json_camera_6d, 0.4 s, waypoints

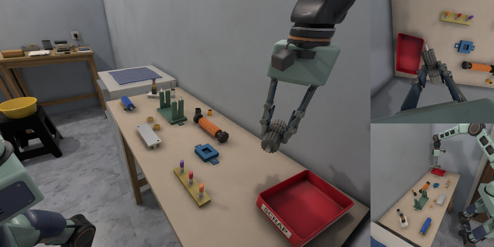R 208 15 401, -1 84 54, -82 -32 48, 32. Base. Camera 388, 1 -84 -54
{"arm": {"position": [0.208, 0.015, 0.401], "rotation": [-0.572, 0.437, -0.694, -0.820, -0.317, 0.476], "gripper": 0.032}, "base": [0.000, 0.000, 0.000]}

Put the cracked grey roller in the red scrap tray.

{"arm": {"position": [0.268, 0.070, 0.353], "rotation": [-0.772, 0.334, -0.541, -0.636, -0.420, 0.648], "gripper": 0.022}, "base": [0.000, 0.000, 0.001]}
